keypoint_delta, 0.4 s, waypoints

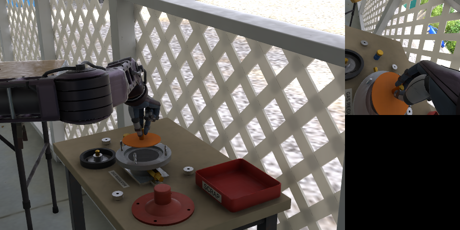R -90 498 1176, 1 100 0, 37 0 93, 3, tips 13 30 104, 21 48 105, 5 45 105, -8 35 47, -18 35 42. Base. Camera 613, -1 36 93, 100 3 0

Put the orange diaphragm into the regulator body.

R497506501509501500506501492t500511496i498494498m500495497r500500500l501499501 B500500500
